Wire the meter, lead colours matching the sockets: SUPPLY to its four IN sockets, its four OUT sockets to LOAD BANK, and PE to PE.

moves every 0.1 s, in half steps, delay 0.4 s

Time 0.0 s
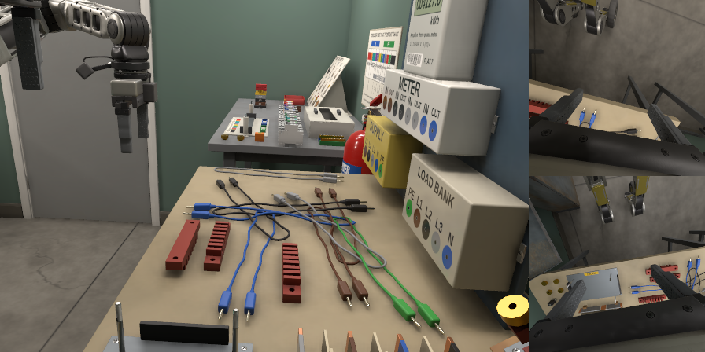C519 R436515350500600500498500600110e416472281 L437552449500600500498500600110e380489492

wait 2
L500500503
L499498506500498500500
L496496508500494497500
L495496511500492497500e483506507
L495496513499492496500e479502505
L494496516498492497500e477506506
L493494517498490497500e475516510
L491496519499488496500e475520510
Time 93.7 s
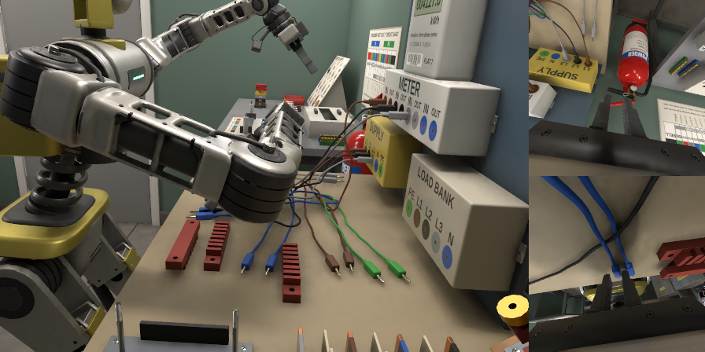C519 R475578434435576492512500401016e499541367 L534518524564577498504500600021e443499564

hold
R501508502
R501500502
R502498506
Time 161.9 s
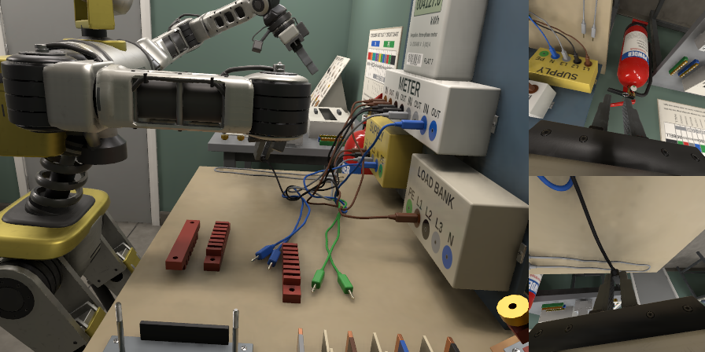C519 R502564484482581556405500470012e505520383 L534518524564577498504500600021e443499564

R518484426500560503500e473452434
R514496412500560503500
R511500394500558500500
R510500385500558500500
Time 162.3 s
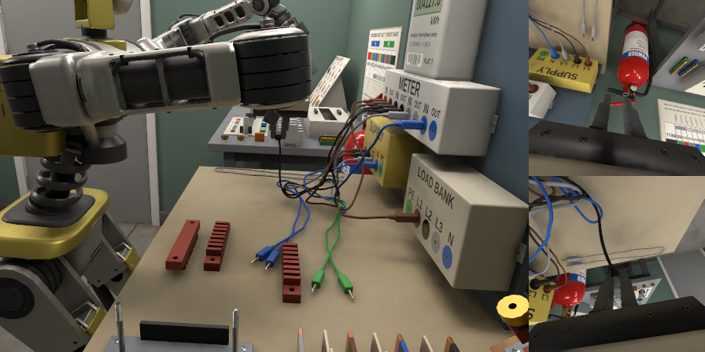C519 R511549470504580559400501506012e502507367 L534518524564577498504500600021e443499564

R510502385498556501500e452490421
R511502384498556501500e448494427
R509500381500556500500e443500430
R509500381500556500500e441506434
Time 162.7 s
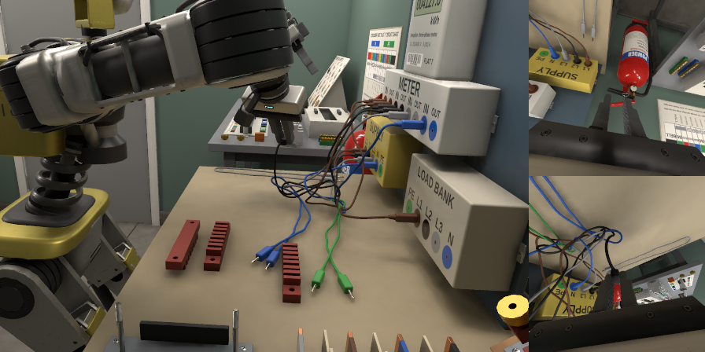C519 R513548449529580552412500548012e495499351 L534518524564577498504500600021e443499564

R508502384498556501500e445508446
R509502395498560501500
R516504408498560501500
R538514415498546501500
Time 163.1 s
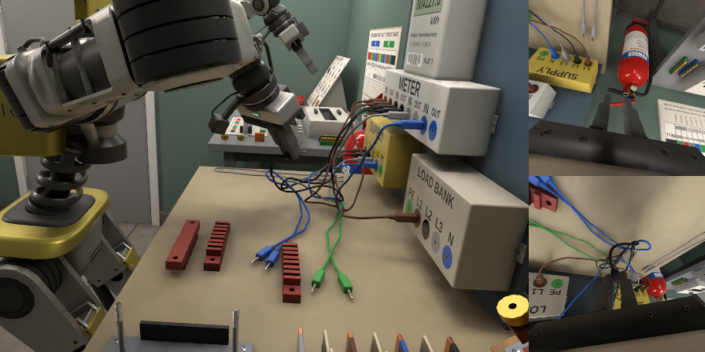C519 R515548424548580536440500580012e483498334 L534518524564577498504500600021e443499564

R558524420500530500500
R579534435500522500500
R591540452500520500500e513516505
R597542468499518498500e530508518
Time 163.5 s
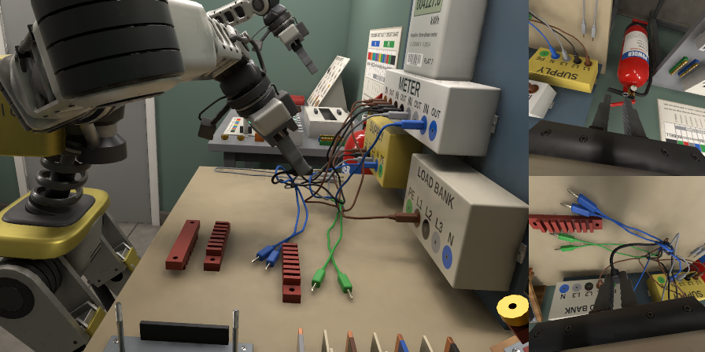C519 R519549402558580513479500598012e473500324 L534518524564577498504500600021e443499564

R594540473499518498500e538508527
R577530480500512500500e533506526
R557520491500506500500
R530510498
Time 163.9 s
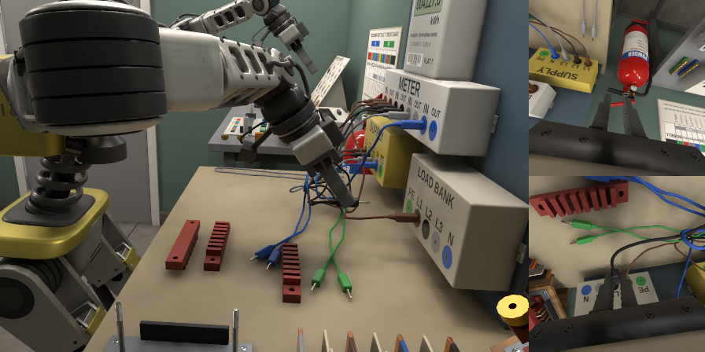C519 R536556388559580503496500600012e471505322 L534518524564577498504500600021e443499564

hold
hold
hold
R504500502
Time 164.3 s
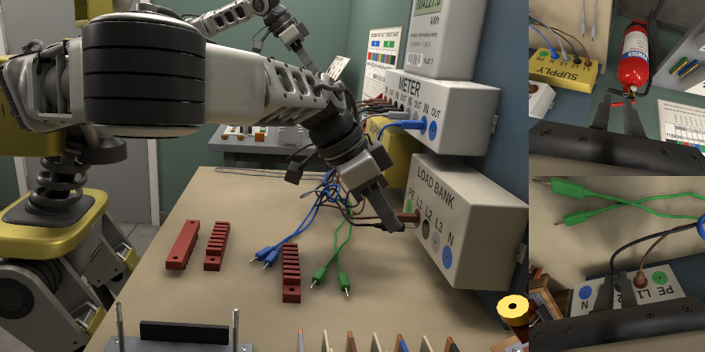C519 R551562385559581497504500600012e478507327 L534518524564577498504500600021e443499564

R510500503
R514502502
R516502498
R523500498
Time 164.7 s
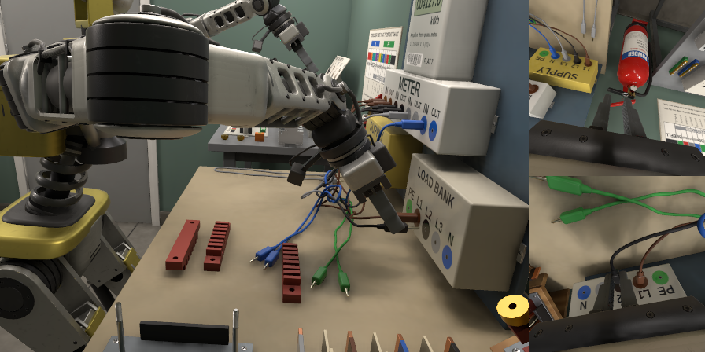C519 R552562385560580497504500600012e479507327 L534518524564577498504500600021e443499564

R529500499
R534498500500498500500
R534500500500498500500
R527500500
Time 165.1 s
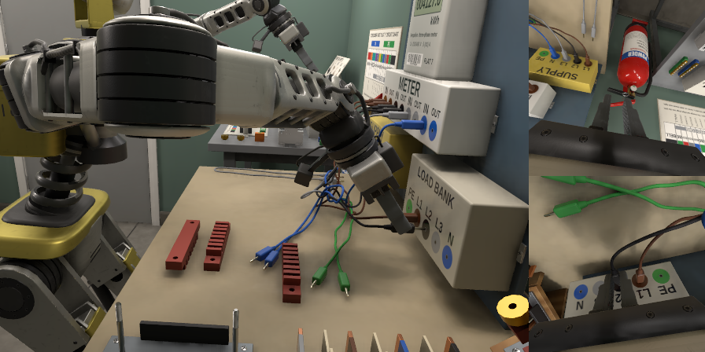C519 R555563385559580497504500600012e480507328 L534518524564577498504500600021e443499564

hold
hold
R511500502
R501500502
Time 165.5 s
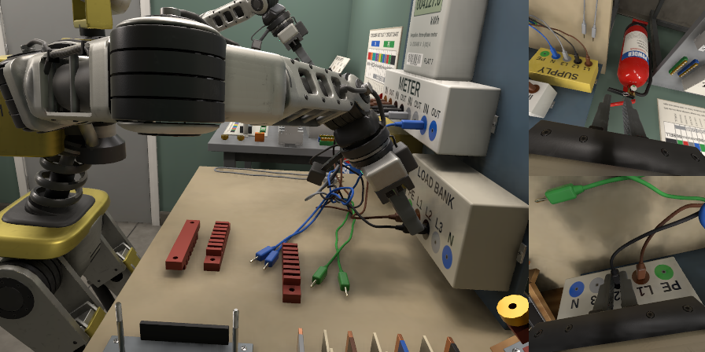C519 R558563385558582497504501600012e482507331 L533518524564577498504500600021e443499564

R497500502
hold
hold
R500498503500500500510
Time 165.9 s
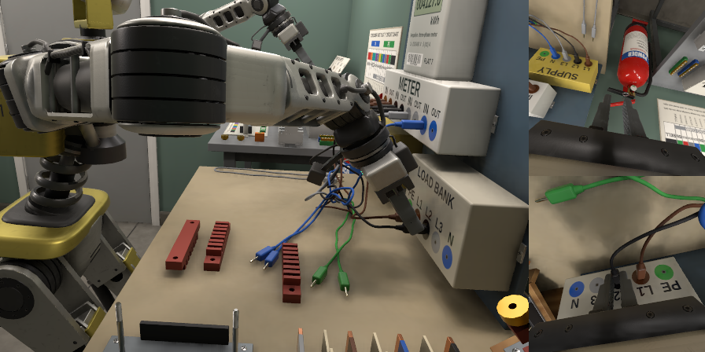C519 R558563385558581497504501600012e482507330 L534518524564577498504500600021e443499564

R500498503500500500509
hold
hold
R497498500
R483484500
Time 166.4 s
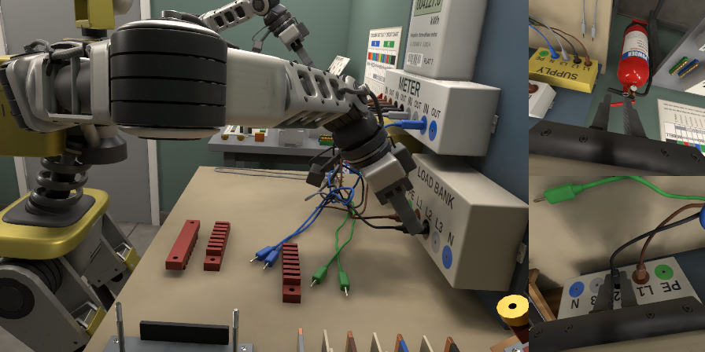C519 R558563385559581497504501600014e482508330 L534518524564577498504500600021e443499564

R466468500
R450458501501510504500e483474490
R439456507501520509500e493470500
R426456513502532513500e501468509
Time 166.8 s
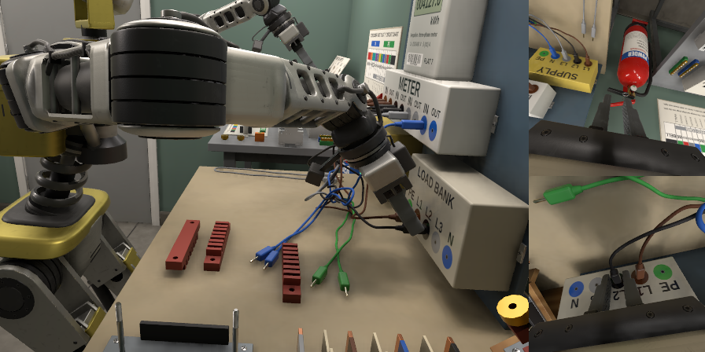C519 R558562385559581497504501600021e482508330 L534518524564577498504500600021e443499564

R419462518503542518496e513462525
R434474517506552518500
R453488516508558519496
R463496517508558519500
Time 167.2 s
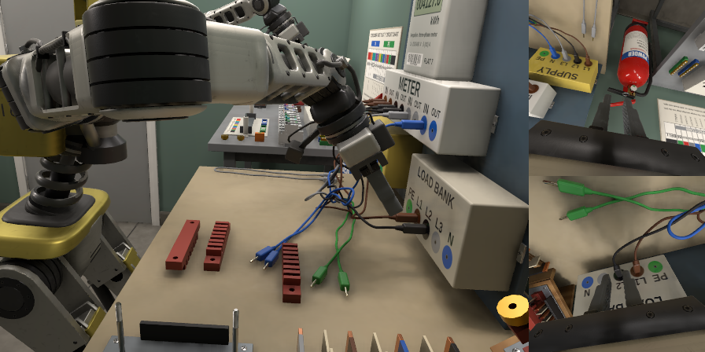C519 R548554386557582494511500599021e479503328 L534518524564577498504500600021e443499564

R464498518510558517497
R463498521513558515500
R463498524514556512500e516490526
R464498525515556511500e511490522
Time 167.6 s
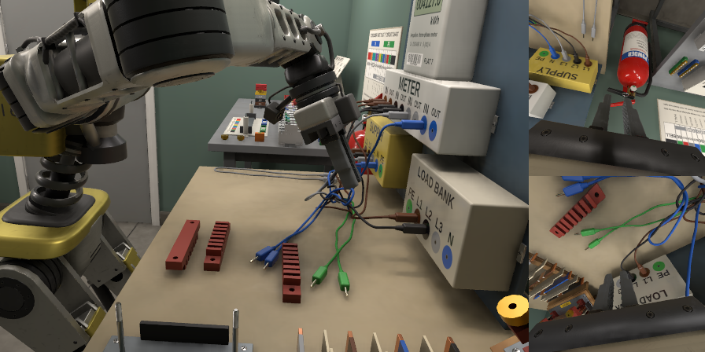C519 R535548389543588481541499591013e483497334 L534518524564577498504500600021e443499564

R467498526514554510497
R473498521512542506500
R482498516510530503500
R490500507506516501500
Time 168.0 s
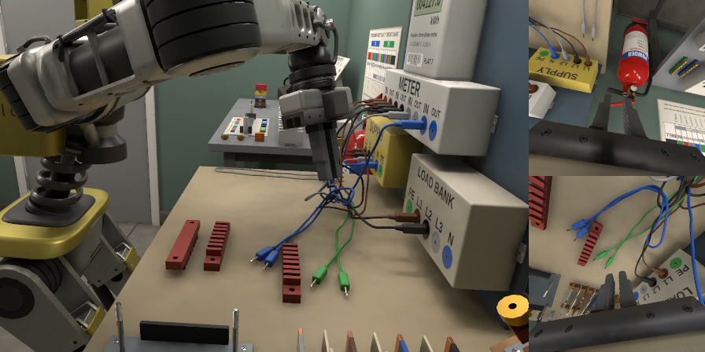C519 R526548394520595475579500561010e487495341 L534518524564577498504500600021e443499564

hold
hold
R500502500501484502500
R497502500501466502500
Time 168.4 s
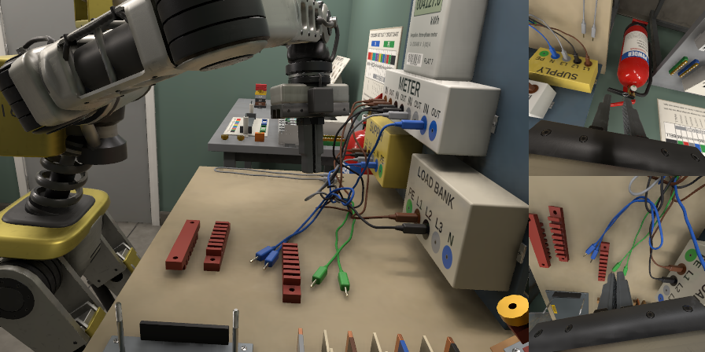C519 R520547398507598479594500533003e489494343 L534518524564577498504500600021e443499564

R496502498500450500500
R494504499500440500500
R494504499501436502500e487506478
R494504499501436502500
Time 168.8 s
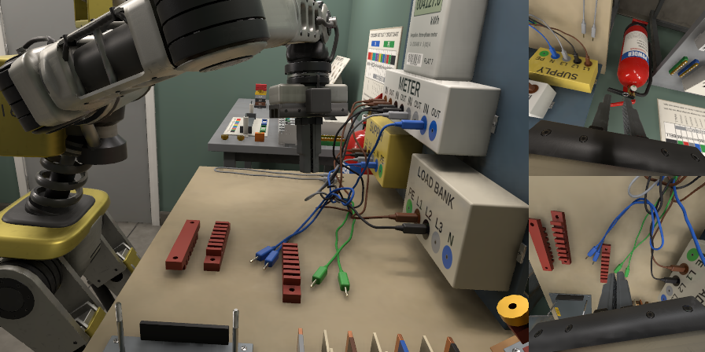C519 R519547399507598481594500535003e488495342 L534518524564577498504500600021e443499564

R494504499500438500500
R493504500501436502500
R493504500501436502500
R494504499501436502500
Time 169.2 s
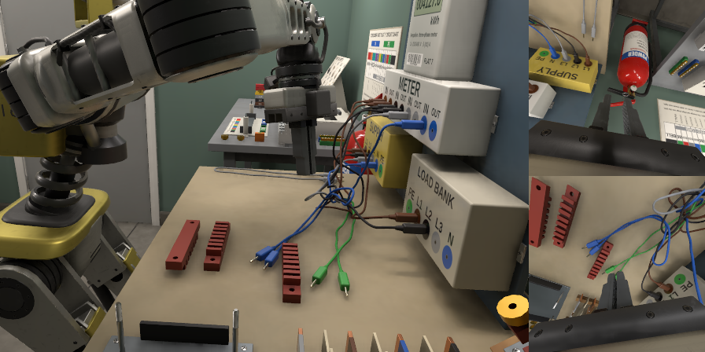C519 R518548398514598486571500570003e486497338 L534518524564577498504500600021e443499564

R492506499500436503500e483508480
R490504500498436501500
R490504500500436500500
R492506499501438502500
